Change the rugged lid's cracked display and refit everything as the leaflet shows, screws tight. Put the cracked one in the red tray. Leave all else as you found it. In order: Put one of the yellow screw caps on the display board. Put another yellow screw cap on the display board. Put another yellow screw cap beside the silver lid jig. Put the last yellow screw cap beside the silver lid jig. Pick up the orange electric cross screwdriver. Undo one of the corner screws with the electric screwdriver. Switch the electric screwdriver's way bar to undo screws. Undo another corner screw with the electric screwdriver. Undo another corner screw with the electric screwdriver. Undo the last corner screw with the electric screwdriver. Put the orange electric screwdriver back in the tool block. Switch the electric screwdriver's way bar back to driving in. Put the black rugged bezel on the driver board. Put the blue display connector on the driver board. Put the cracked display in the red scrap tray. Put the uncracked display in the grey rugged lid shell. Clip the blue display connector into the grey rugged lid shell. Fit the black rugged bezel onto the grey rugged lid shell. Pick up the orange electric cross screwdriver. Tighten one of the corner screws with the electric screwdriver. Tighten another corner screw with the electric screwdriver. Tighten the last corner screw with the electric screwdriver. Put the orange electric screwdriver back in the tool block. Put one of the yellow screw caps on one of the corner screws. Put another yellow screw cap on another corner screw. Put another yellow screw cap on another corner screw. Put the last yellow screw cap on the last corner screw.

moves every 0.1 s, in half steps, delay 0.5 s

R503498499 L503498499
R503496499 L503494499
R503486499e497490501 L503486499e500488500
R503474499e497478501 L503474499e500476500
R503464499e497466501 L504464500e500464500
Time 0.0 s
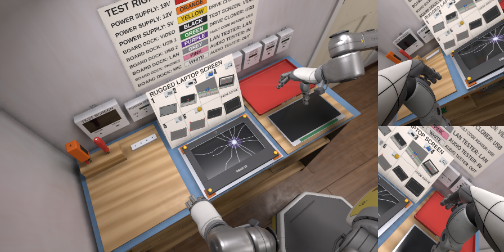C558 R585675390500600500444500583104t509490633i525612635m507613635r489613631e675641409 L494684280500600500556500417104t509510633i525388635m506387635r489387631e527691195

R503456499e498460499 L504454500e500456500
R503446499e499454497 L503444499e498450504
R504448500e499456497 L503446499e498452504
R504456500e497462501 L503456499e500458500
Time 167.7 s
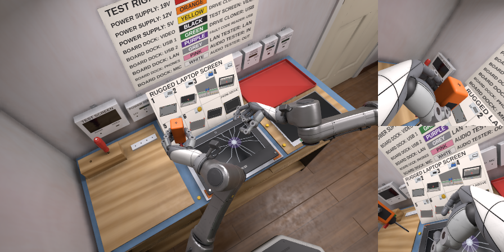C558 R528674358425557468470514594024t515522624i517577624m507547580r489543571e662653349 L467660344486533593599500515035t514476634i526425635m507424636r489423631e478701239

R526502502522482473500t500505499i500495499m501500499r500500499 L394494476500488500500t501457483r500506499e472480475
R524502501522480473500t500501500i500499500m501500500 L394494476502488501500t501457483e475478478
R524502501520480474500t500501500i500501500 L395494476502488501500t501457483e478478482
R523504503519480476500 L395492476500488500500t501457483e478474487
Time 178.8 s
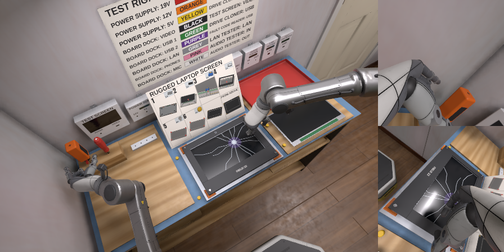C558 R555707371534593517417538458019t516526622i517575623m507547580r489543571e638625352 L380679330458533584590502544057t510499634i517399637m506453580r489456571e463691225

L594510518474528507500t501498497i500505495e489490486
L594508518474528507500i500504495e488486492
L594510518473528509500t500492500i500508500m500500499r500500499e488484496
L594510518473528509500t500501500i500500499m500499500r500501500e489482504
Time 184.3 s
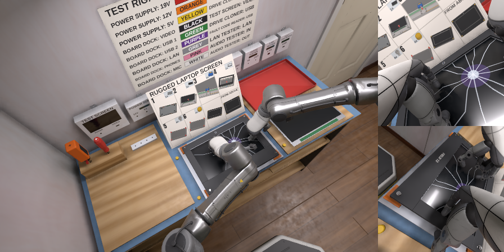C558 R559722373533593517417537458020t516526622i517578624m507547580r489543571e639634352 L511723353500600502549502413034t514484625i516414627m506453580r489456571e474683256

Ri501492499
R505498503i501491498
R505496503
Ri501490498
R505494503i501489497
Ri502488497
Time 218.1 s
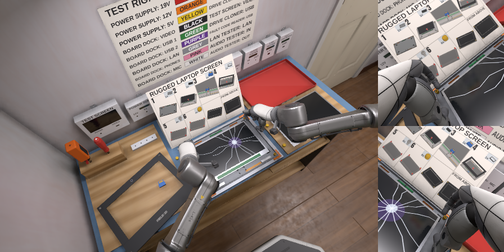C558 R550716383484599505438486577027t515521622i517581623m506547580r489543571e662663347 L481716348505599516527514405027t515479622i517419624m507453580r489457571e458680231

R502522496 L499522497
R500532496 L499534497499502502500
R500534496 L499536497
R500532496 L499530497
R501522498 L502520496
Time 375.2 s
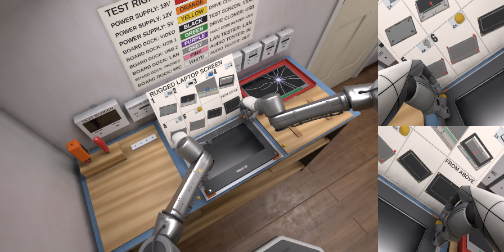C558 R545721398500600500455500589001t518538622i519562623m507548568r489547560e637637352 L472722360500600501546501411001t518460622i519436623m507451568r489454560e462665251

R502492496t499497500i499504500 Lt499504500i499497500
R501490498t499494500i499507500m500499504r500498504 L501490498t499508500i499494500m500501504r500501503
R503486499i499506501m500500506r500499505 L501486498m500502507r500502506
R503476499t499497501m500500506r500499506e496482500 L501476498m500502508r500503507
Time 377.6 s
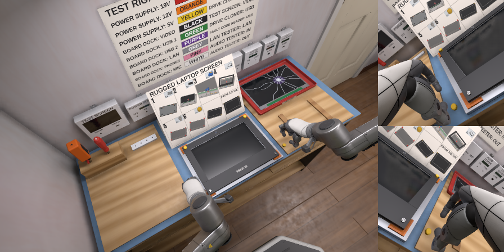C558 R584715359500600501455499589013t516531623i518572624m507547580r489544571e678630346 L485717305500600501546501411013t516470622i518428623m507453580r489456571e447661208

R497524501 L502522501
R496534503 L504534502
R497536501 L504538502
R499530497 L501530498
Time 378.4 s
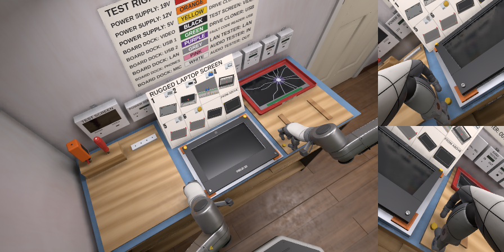C558 R584723360500600500455501589013t516531623i518572624m507547580r489544571e676636346 L485725306500600500545500411013t516470622i518428623m507453580r489456571e448666208

hold
hold
hold
hold
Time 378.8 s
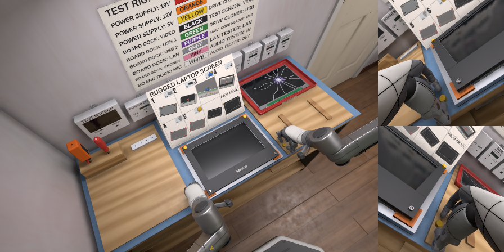C558 R584727359500600500455500589013t516531623i518572624m507547580r489544571e675637347 L485729306500600500545500411013t516470622i518428623m507453580r489456571e449668208

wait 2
Rt500504500i500497500 Lt500497500i500503500
Rt501506500i501495500 Lt501496500i501504500
Lt501496500
Rt501506500i500495500 Lt501496500i501504500
Rt501505500i500495500 Lt501496500i500504500
Rt501506500i500495500 Lt501496500i500504500
Rt500502499i500498499 Lt501496500i500504500
Rt501505498i501496498m500500498r500500499 Lt500496500i500504500
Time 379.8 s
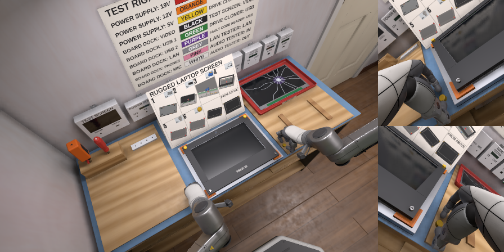C558 R583727359500600500455500589007t517535623i518568624m507547580r489544571e675637347 L485729306500600500545500411008t517467622i518431623m507453580r489456571e449668208

Ri501495497m500500497r500500497 Lt500499500i500502500
Rt500506498i501495498m500500496r500500497 Lt500498499i500502499
Rm500500496r500500497 Lt500494498i501506497m500500497r500500497
Ri501494498m500500497r500500497 Lt500495498i501504498
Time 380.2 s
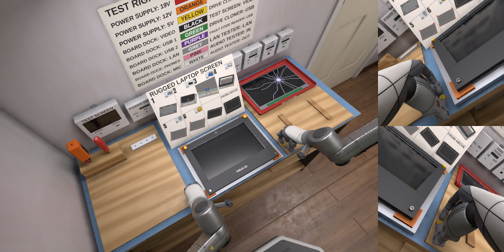C558 R583727359500600500455500589000t518539623i518565625m507547580r489544571e675637347 L485729306500600500545500411002t518462622i519435623m507453580r489456571e449668208

Rt501507498m500500497r500500497 Li501505498m500500496r500500497
Rt501508497i501493497m500500497r500501497 Lt501494498m500500497r500500497
R500496500t501509497i501492497m500500497r500501497 L501496498t501493498i501506498m500500497r500500497
R500490500t501509496i502491496m500500497 L501488498t501492497i501507497m500500497r500500497
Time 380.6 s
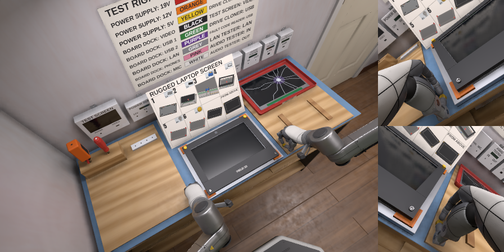C558 R583727359500600500455500589000t518540622i519564623m507547577r489544568e675637347 L485729306500600500545500411000t518461622i519436624m507453579r489457571e449668208

R501474498t501508497i502492497m500501497r500501498 L501476498
R502458496t501505498i501495498r500501498 L503462499t501491497i501509496m500500497r500499497
R492454489t500504499i500496498r500501499e496470503 L506456501
R476464477m500500501r500500501e475476510 L515456505t501491497m500500497r500499498
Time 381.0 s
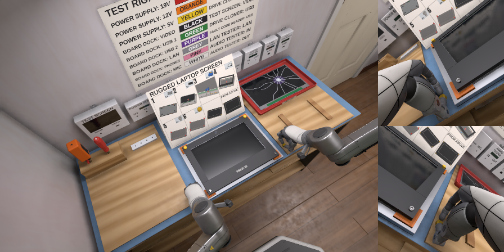C558 R583726359500600500455500589000t518540622i519564624m507547572r489544564e675637347 L485729306500600500545500411000t518461622i519437623m507453575r489456566e449668208

R463480466 L524466510t501493497i501506497m500499498r500499498
R458492463500500500500m500500502 L532478516t501496498i501504498r500498499
R461500467 L535490515m500499501r500499501
R471500474 L533494514
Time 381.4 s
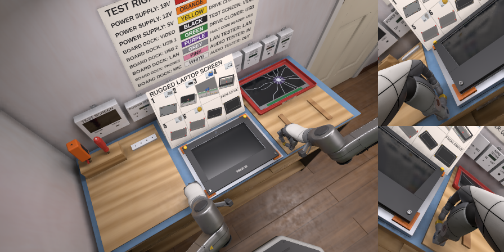C558 R583721359500600500455500589000t518540622i519564624m507548569r489546561e676633346 L485723306500600500545500411000t518461622i519437624m507453571r489456563e448664208

R484500483 L525498508m500500502
R494498490
hold
L501498498
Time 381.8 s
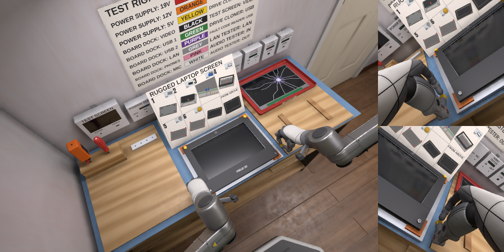C558 R575717353500600500455500589000t518540623i519564624m507548571r489545563e667633349 L490718308500600500546500411000t518461622i519437624m507452569r489454561e448665215

Lt500495498
R501500498493500496500 L504498502493500496500t500494498
R496502498480500490500e480472504 L507500504480500490500m500500499e498478530
R492502498471500486500t501505498r500500501 L510502507471500486500i501505498e500472545
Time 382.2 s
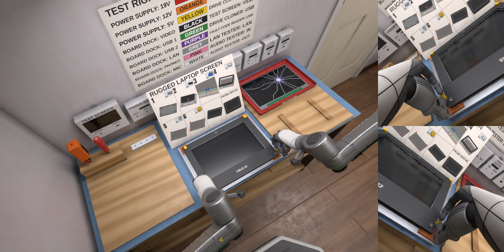C558 R572717350500600500455500589000t518540623i519564624m507548571r489545563e664634350 L494717310500600500546500411001t518461622i519437623m507452571r489454562e449666217

R489504499470500485500t501506498i501495498m500500499r499500500 L509504509470500485500t501493498i501506498m500500498r500500499
R491504500475500487500t501507497i501494497m500500498r500501499 L507504508475500487500t501493497i501507497
R495504497t501508497i501493497r500501498 L505504503t501492497i501508496r500499498
R499502497i501492497m500501498 L503504499t501493497i501507497m500499499
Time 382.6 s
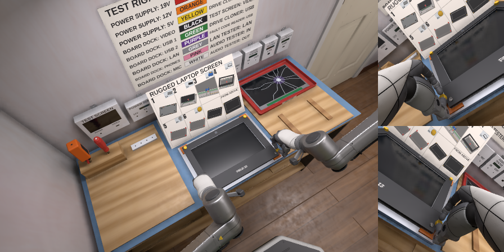C558 R572718349503600493455507589000t518540623i519564624m507548571r489545563e663632350 L495718310503600494545493411000t518461622i519437624m507452571r489454562e449664220

R502504496t501508497i501493497r500500499 L502504496t500496498i500504498
R503504499t501505498i501496498 L503504499m500500501r500501501
R500504500t501504498m500499501r500500501 Lt500496499m500501502r500501502
R501502498m500499502r500499501 L501502498m500501502r500501502
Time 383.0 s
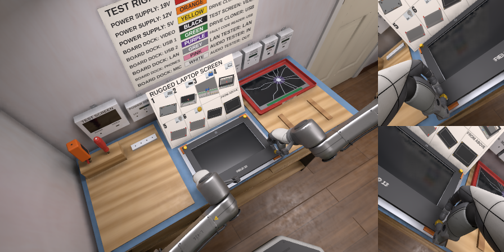C558 R570719349512597477457526586000t518540623i519564624m507548569r489546562e658627351 L496719311512597477544474414000t518460622i519437624m507452569r489454561e450661227

Rr500499502
R503498495m500500502 L503498495
R503500495 L503498495
hold
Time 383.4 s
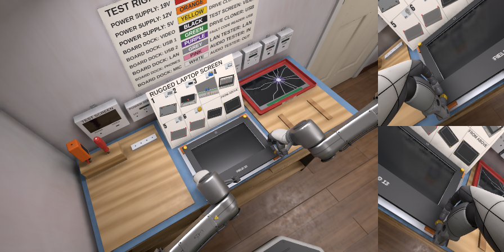C558 R570720349512597477457526586000t518540622i519564624m507549569r489546561e657628351 L497720311512597477544474414000t518461622i519437624m507452569r489454561e450662227

Rt500502500i500496499m500500499
R504500496502500501500t500502500 L502500496502500501500
R504500496507500504500m499500500 L502500496507500504500
R504500496513500506500i501496499m500500501 L503500495511500505500
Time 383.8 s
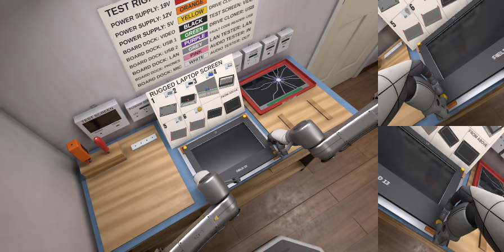C558 R570720348512597477456526586000t518543621i519563623m507548571r489545563e657628351 L497720311512597477544474414000t518461623i519437623m507452570r489454562e450662227

R505502494513500506500t500501500m500500502r500500501 L504500496513500506500t501494498m500500501
R504502493513500506500t500501500i501495498 L504500496513500506500t501493497i501505498m500499500
R503502495513500506500 L502500496513500506500t501493497i501506498m500499499r500500499
R503502495513500506500m500500501e502512501 L502500496514500507500t501492496i501507497m500499498
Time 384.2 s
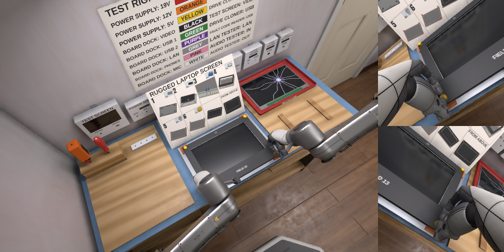C558 R570720348510597479456523587000t519545621i519562623m507548570r489545563e658629351 L497721311511597479544477413000t518461623i519437623m507452570r489454562e450663226

R505502494513500506500r500499501 L503500495514500507500t501491496m500500498r500499498
R504504493513500506500 L502502496513500506500t501491496i502508496
R504504493513500506500 L504502497513500506500t501491496
R504504496511500505500 L504502497509500504500t501491497
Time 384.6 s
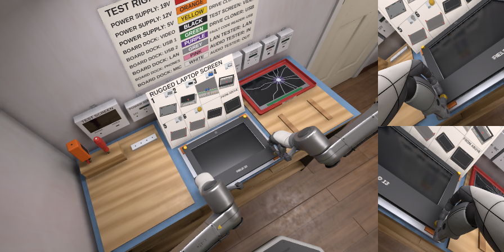C558 R570720348506599488455513588000t519546621i519562624m507548572r489545564e660632350 L497721311506599488545487412000t518461623i519437623m507451570r489454562e450665223

R502506496t500501500 L504504497505500503500t501491497i501508497
R502510496i501494497m500500499r500501499 L503506499
R502512496t500502500i501493497 L501510498
R504514497t500503500i501492497m500500498r500501498 L501512498
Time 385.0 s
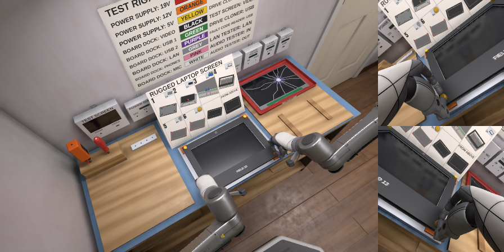C558 R570721348502600497455504589000t519546620i519562624m507548573r489544565e661634350 L497721310502600497545496411000t518461622i519437623m507451568r489453560e450667220

R504514497t500504499m500500498r500501498 L501512498
R504516497t500504499i502491496m500501497r500501497 L503512499
hold
R503514495
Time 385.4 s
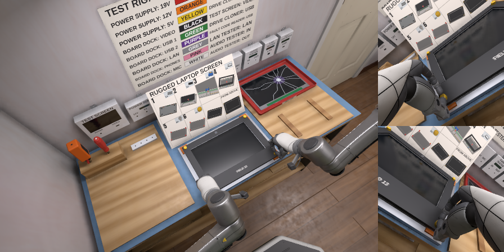C558 R570721348500600500455499589000t519547620i519562623m507548572r489545564e661637350 L497721310500600501545501411000t518461622i519437624m507452568r489453560e451669219

R503514495
hold
R503510495t499499503i500495501 L503508499t500495499i500504499
R503502495t495480514i498514511m500499504r500498504 L503500499t500499500i500501500
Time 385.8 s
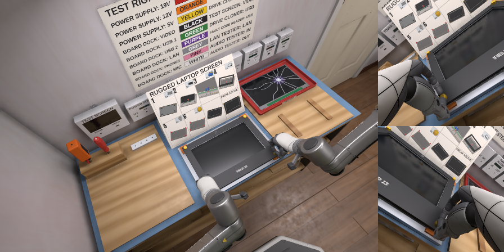C558 R570721348499600501455499589000t520548619i519562623m507549569r489546561e661637350 L497721310500600501546501411001t518461622i519437623m507452568r489453560e451670219

R503500495t491454517i497541513m500500506r500499507 L503498499t500501500i500499500
R504504496t490444513i497545508m500498509r500498509 L503496499
R508514493t489436504i500529499m500499508 Lt500502500i500498500
Rt488426495i500512497r500499504 L503496499t500502500i500498500
R507520495t493450489 L503492499t499506500i499495500m500501504r500502504
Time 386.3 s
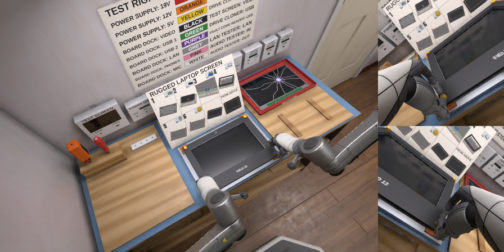C558 R570720348499600500455499589000t519549622i518564627m507548570r489546562e661637350 L497721310500600501546501411001t518461622i519437623m507452568r489453560e451670219

R503494499t499494498 L500486500t499509500i499492500m500500506r500503507
R503484499t501510504i500503499 L501482498t498511500i498489500m500500506r500503507e495482506
R501472498t502512505 L501474498t498511500i498489500m500500506r500501506e494478508
R503464499i501500500 L499464497t498511501i499489501m500501505r500500504
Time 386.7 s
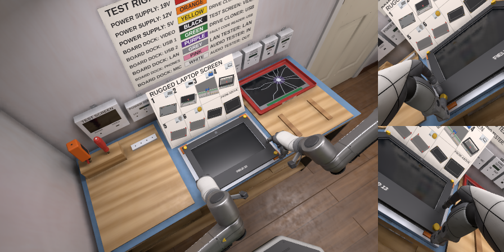C558 R570720348500600500455500589071t509491633i516609635m507547580r489544571e662637350 L497721310500600500545500411003t517463622i519435623m507452568r489453560e451670219

R505460503e505464498 L495460497t498511505i499490505m500501504
R518458518 L475458496t498510507i500490508
R539454542 L445454494t497513510i500490510r500500501
R555452559 L420452489t498510507i500490507m500500501
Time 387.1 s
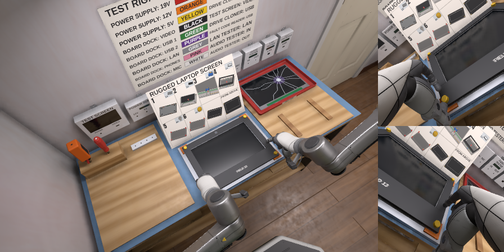C558 R571718348500600500455500589077t508487632i516613634m507547580r489543572e662635350 L497718310500600500546500411021t516475622i517423623m507452576r489457568e450666220

R562454565e573454472 L412454487t498510503i500490503
R554462557e558462473 L422460490t499508500i500490500
R539472542e541474480 L441472493t498509500i500490500
R524484523 L464484495t498511500i500490499
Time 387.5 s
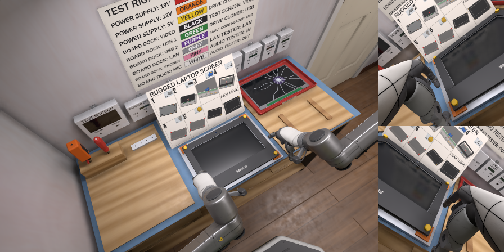C558 R575709352500600500455500589074t509489633i517612634m507547580r489543572e668627348 L491709310500600500545500411042t512489630i516408632m507453579r489457571e447659216

R511492510 L486492497t498509499
hold
hold
hold
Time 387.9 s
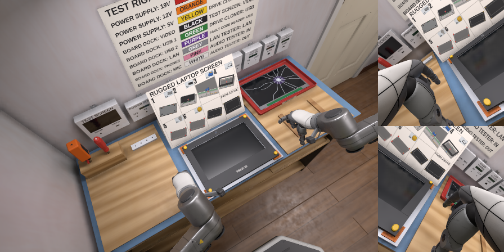C558 R585701364500600500455500589074t509489633i517612634m507547580r489543572e681619343 L475701308500600500545500411061t510501634i516394635m507453580r489457571e444648206

hold
hold
hold
hold
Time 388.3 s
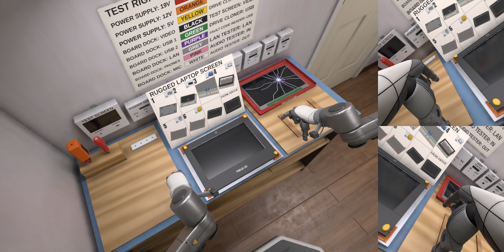C558 R587700366500600500455500589074t509489633i517612634m507547580r489543572e683618342 L473700308500600500545500411073t509510633i516388634m507453580r489457571e444647204

hold
hold
hold
hold
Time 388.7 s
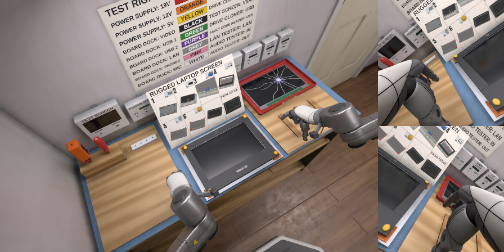C558 R587700366500600500455500589074t509489633i517612634m507547580r489543572e683618342 L473700308500600500545500411073t509510633i516388634m507453580r489457571e444647205

hold
hold
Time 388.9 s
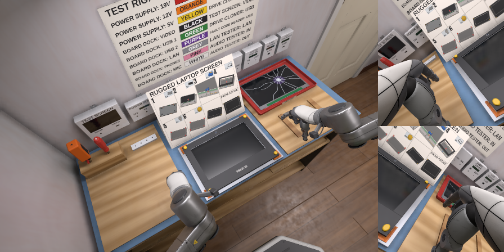C558 R587700366500600500455500589074t509489633i517612634m507547580r489543572e683618342 L473700308500600500546500411073t509510633i516388634m507453580r489457571e444647205

hold
hold
hold
hold
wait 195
done
